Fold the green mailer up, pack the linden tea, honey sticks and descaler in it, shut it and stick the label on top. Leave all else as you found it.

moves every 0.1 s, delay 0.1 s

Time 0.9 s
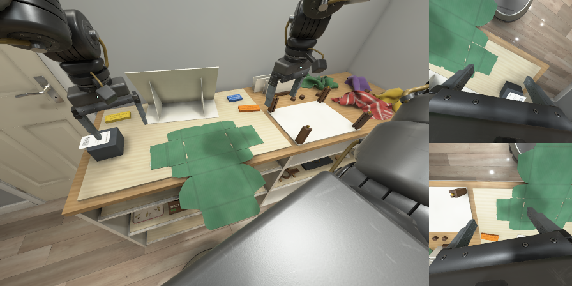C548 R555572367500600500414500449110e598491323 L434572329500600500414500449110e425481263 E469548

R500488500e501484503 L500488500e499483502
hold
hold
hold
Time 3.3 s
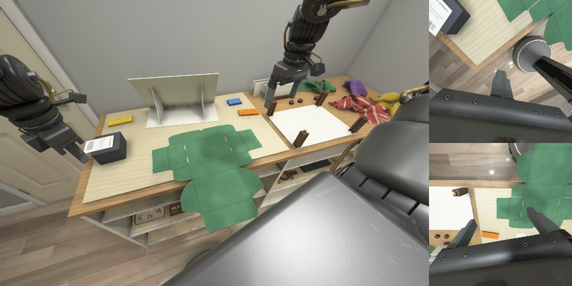C548 R555575367500600500414500449110e599490323 L409584311500600500587500451000e386495256 E469548

L485506489500463500500
L485506489500463500500
L484506488499463500500
L485506488499464500500
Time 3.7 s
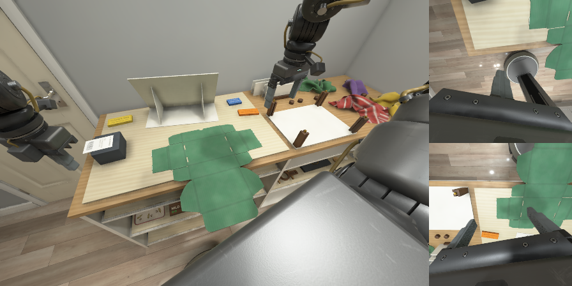C548 R555574367500600500414500449110e598490323 L402587306500600500600500507000e377498251 E469548

L485506489500463501500
L486505490500466501500e489505490
L491503493500478500500
L496501497500491500500
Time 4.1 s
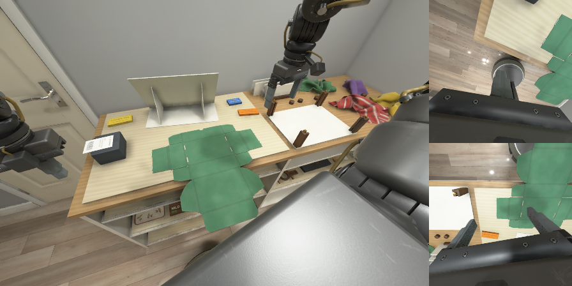C548 R555574367500600500414500449110e598490323 L397589302500600500588500548000e373501248 E469548

hold
hold
hold
hold
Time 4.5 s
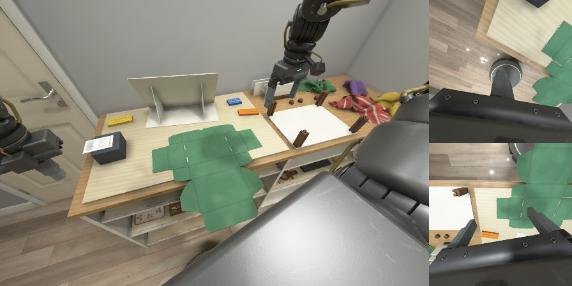C548 R555574367500600500414500449110e598490323 L396589302500600500586500551000e372501247 E469548

R500499500500499501500
R500499500500497502500
R501500500501495503500
R502500501501493505500
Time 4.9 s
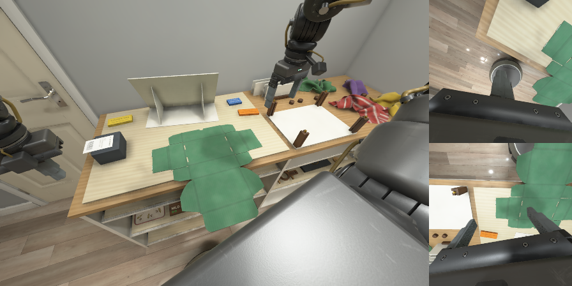C548 R555574367498600500416498446110e600491323 L396589302500600500586500551000e373501247 E469548

R503499501502491506500
R502499501502489507500
R501499501503486509500
R500500502504484510500
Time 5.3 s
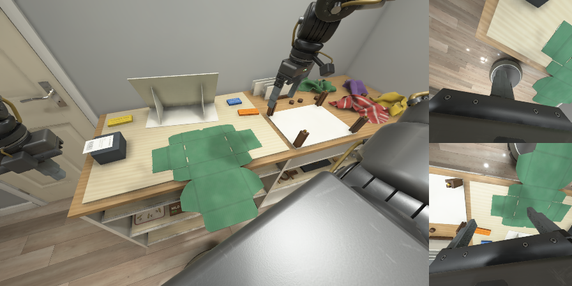C548 R556574367489599502424493436110e605494321 L396589302500600500586500551000e372501247 E469548

R500500502506482511500
R499500502507480512500
R497501502508478514500
R495502503510477515500e527532493
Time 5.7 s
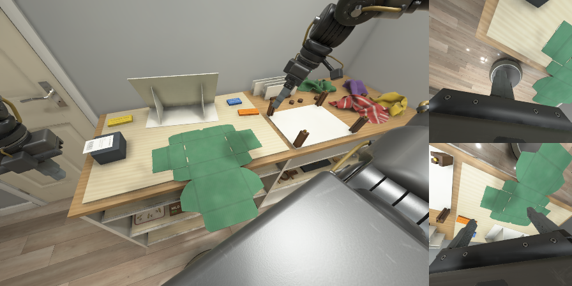C548 R555574368472596505445488417110e616502318 L396589302500600500586500551000e373501247 E469548

R492504503512476516500e525536494
R490506502513475516500
R487510501513476516500
R484513501512478515500
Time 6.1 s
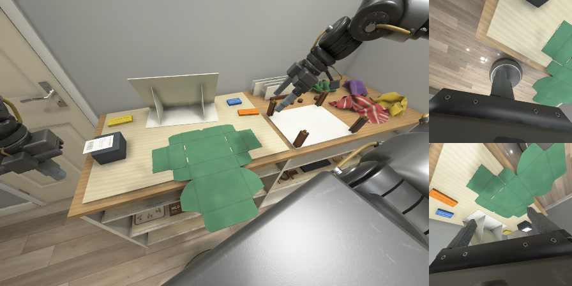C548 R551576369447584506483497401110e628523316 L396589302500600500586500551000e372501247 E469548

R482517499510480514500
R478521497508482514500e505553511
R472524495506484513500e499552515
R466524494504484511500e491548520
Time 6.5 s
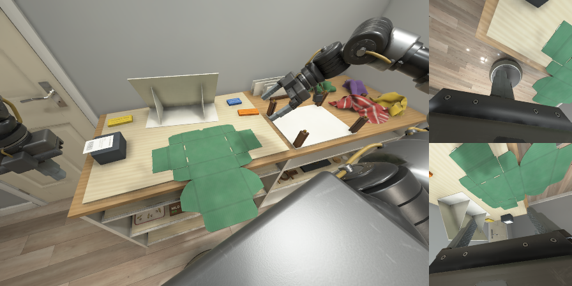C548 R544583369432573500507507400110e631538318 L396589302500600500586500551000e372501247 E469548

R461524491504482509500e485542525
R455522488504481509500e479539528
R450516486506479508500e473530530
R448514483507478507500e468524533
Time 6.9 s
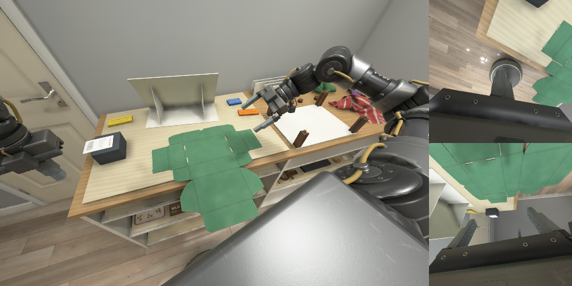C548 R527593365424563486530515406110e625556328 L396589302500600500586500551000e372501247 E469548

R446510481509476506500e462518535
R446508478510475505500e458511536
R448504478511475503500e455502534
R451502477512475502500e453495532
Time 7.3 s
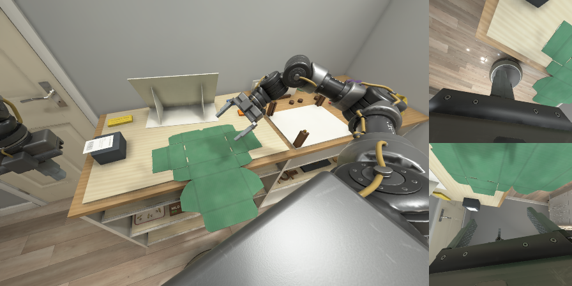C548 R505597357427561468558530425110e610564342 L396589302500600500586500551000e372501247 E469548

R456501476514474501500e451487531
R461501476515474499500e450478528
R466500479516475498500e451470523
R473500482517476497500e454466519
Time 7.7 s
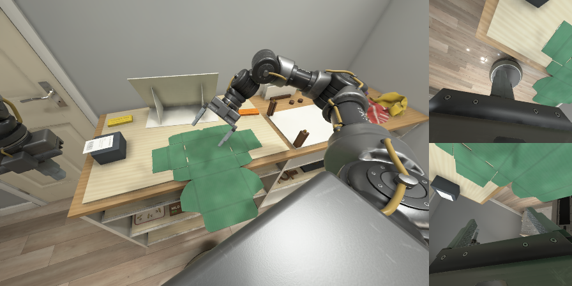C548 R486597346444569455582543462110e585556357 L396589302500600500586500551000e373501247 E469548

R479500486517477496500e456463514
R484499490517479494500e456457509
R489499495518480493500e459457505
R494498499518481493500e463456500
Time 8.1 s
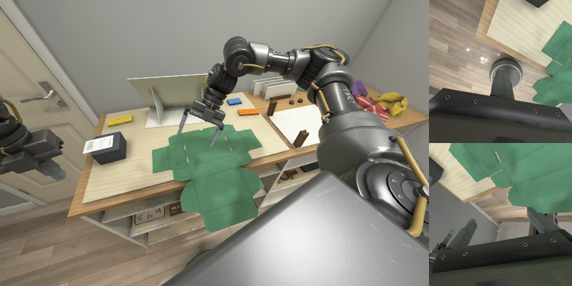C548 R479598342463583459591541500110e568540361 L396589302500600500586500551000e373501247 E469548

R498498503517483493500e468457496
R501496506516485492500e470455492
R503495509516486492500e473459490
R505493512515488492500e475461488
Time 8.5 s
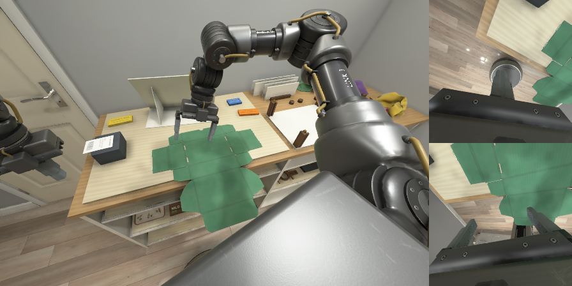C548 R479597344478593471592530526110e558526360 L396589302500600500586500551000e373501247 E469548

R506492513513490492500e479465487
R507491514512491492500e482467486
R507491513511492493500e485472486
R507491512510494494500e488476487
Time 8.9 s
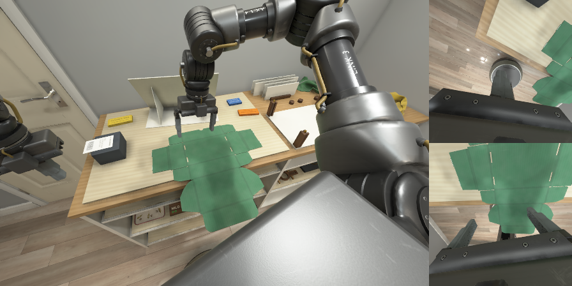C548 R482593349492599487589513543110e549512355 L396589302500600500586500551000e373501247 E469548

R507492511509496495500e490479488
R506493509507497496500e492483490
R505494507505497497500e494488492
R503496504503498498500e496493495
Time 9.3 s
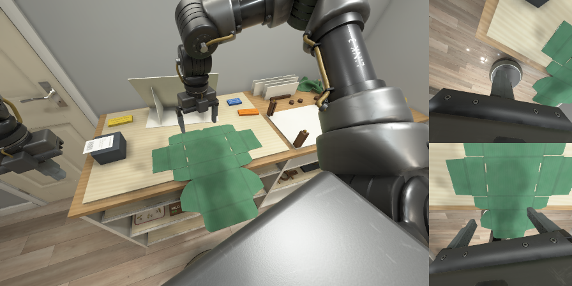C548 R484590353498600498587502550110e545503350 L396589302500600500586500551000e373501247 E469548

R501498503
R500499501
hold
hold
B500500498
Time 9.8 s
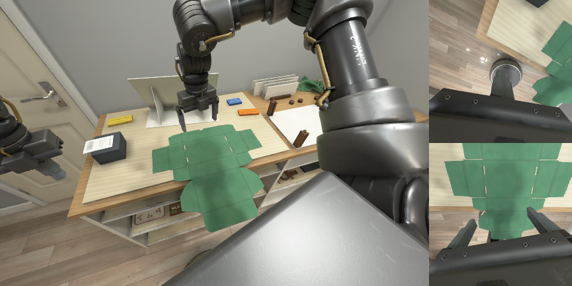C548 R485589354500600500586500551110e544501349 L396589302500600500586500551000e373501247 E469548

B500500493
B500500484
B500500474
R502500501 L502500501 B500500464
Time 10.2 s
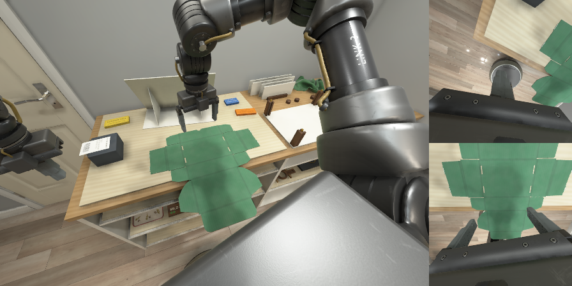C548 R485589354500600500586500551110e543501349 L396589302500600500586500551000e373501246 E469548

B500500455
R502500500 L502499501 B500500447
L501499501 B500500440
R501500500 B500500433
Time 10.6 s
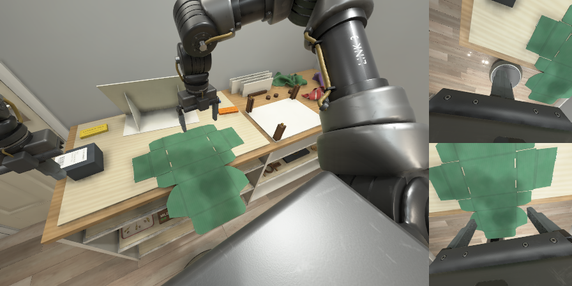C548 R485589354500600500586500551110e542501349 L396589302500600500586500551000e372501244 E469548

B500500428
L501500500 B500500422
R501499500 B500500417
B500500415
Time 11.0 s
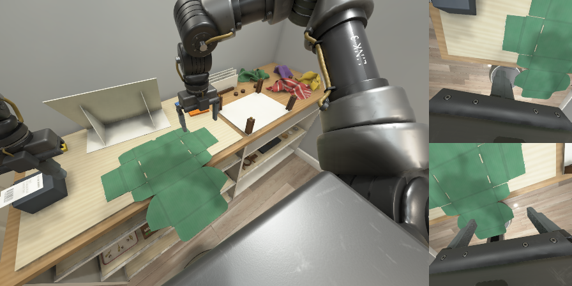C548 R485589354500600500586500551110e541501350 L397589302500600500586500551000e372501243 E469548

L501499500500501500500 B500500415
R501500499 B500500414
B500500413
B500500415
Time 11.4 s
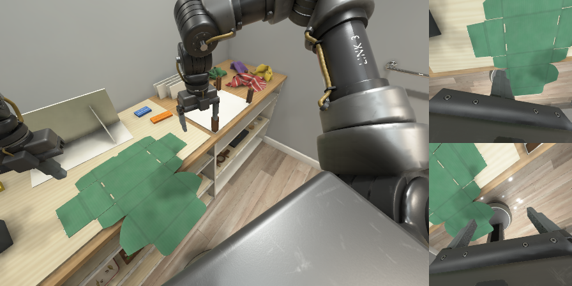C548 R485589354500600500586500551110e541501350 L396589302500600500587500550000e372501244 E469548

B500500416
B500500421
B500500426
B500500430
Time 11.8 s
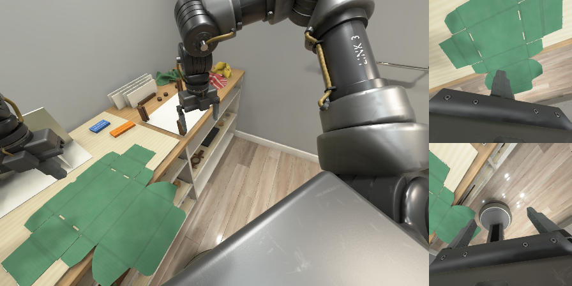C548 R485589354500600500586501551110e545501348 L396589302500600500587500550000e373501247 E469548

R499499499 B500500438
B500500445
B500500453
R499500499 L499500499 B500500460
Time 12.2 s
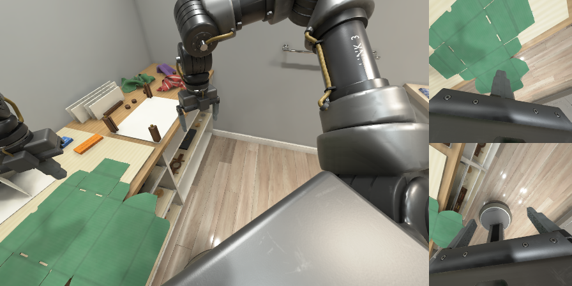C548 R485589354500600500586501551110e542501349 L396589302500600500586500550000e372501245 E469548

B500500469
L499500499500499500500 B500500479
B500500489
R498500499 L499500498 B503500497
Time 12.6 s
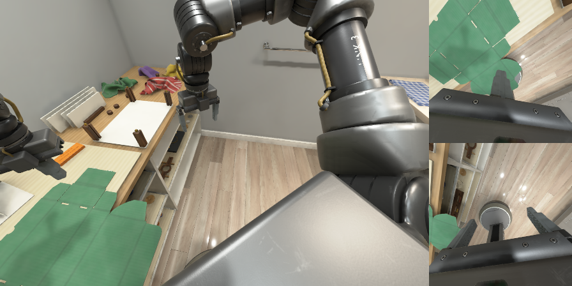C548 R485589354500600500586501551110e544501349 L396589302500600500586500551000e373501247 E469548

B514500500
B529500501
B543500500
B553500500
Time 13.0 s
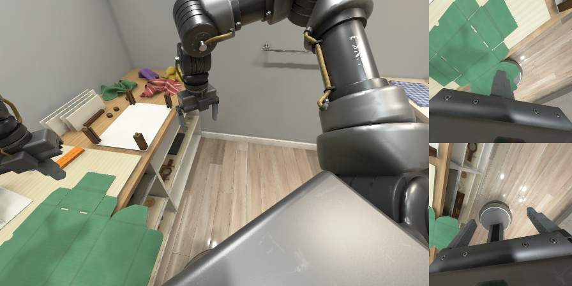C548 R484589355499600500586500551110e545501349 L396588302499600501586500551000e373501247 E469548

R498502505 B560500500
B561500501
B558500500
B549500500
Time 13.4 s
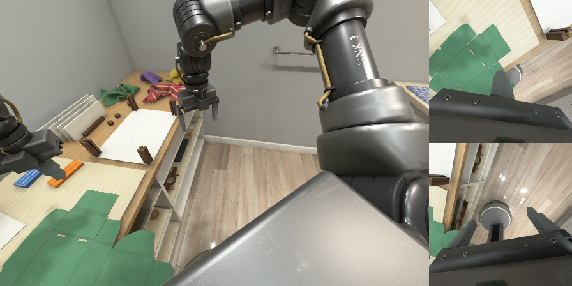C549 R485590354500600499586500551110e546501345 L396589302500600500586500551000e374501244 E469548

B539500500
B523500500
B509500501
B501500508
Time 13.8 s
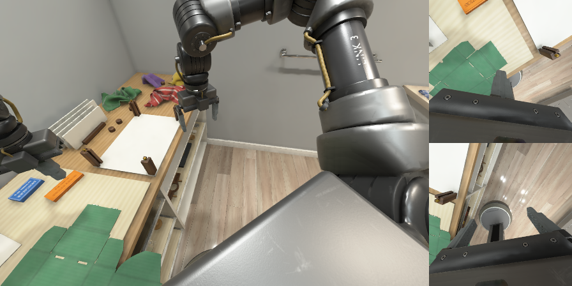C549 R485590354500600499586500551110e545501347 L396590302500600499586500551000e374501245 E469548

B499500518
R500499498 B499500530
L497502501 B500500541
R496502501 B500500551
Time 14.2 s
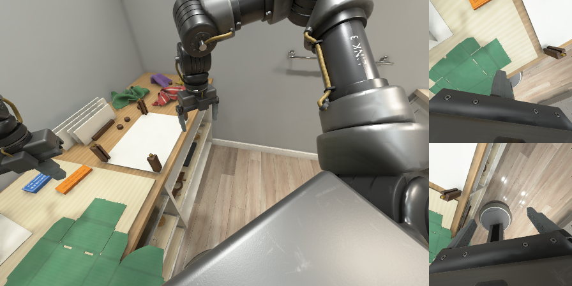C548 R484589354499600500586501551110e545501348 L396589302500600500586500551000e372501250 E469548

L498500499 B500500560
B500500567
R500498498501499500500 B500500573
L500500499 B500500579
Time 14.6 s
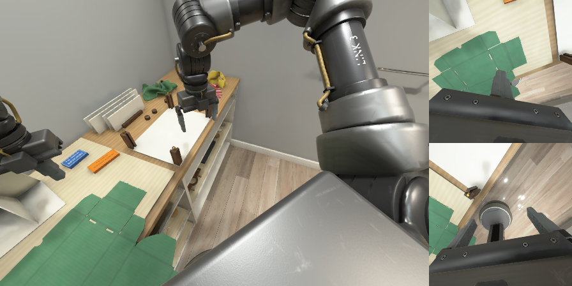C548 R484589354500600500586500551110e544501349 L396589302500600500586500551000e372501247 E469548

R499500500 B500500583
B500500584
B500500584
B500500582
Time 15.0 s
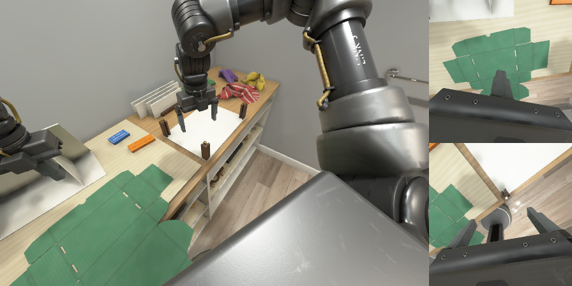C548 R484589354500600500586500551110e544501348 L396589302500600500586500551000e373501247 E469548

B500500580
B500500577
B500500572
B500500563
